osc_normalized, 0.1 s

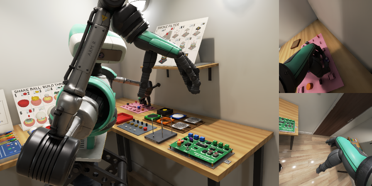R 299 -434 384, 0 -1 -100, 100 0 0, 96, tips 15 -12 123, 21 106 124, 4 106 125, -13 107 122, -28 104 102. L 339 737 9, 12 10 -99, 51 -86 -3, 7, tips 18 -31 107, 18 -61 108, 6 -43 69, -10 -41 61, -21 -39 55. Base. Camera 216 -901 486, 4 98 -21, 99 -6 -9

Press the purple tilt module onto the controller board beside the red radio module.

[0.000, 0.000, 0.000, 0.000, 0.000, 0.000, -1.00, 0.000, 0.000, 0.000, 0.000, 0.000, 0.000, 0.000, 0.000, 0.000, 0.000, 0.000, 0.000, 0.000, 0.000, 0.000, 0.000, 0.000, 0.000, 0.000, 0.000, 0.000, 1.00, 0.000, 0.000, 0.000, 0.000, 0.000, 0.000, 0.000, 0.000, -0.012, 0.000, 0.000, -0.011, 0.000, 0.000, 0.000, 0.000, 0.000, 0.000]
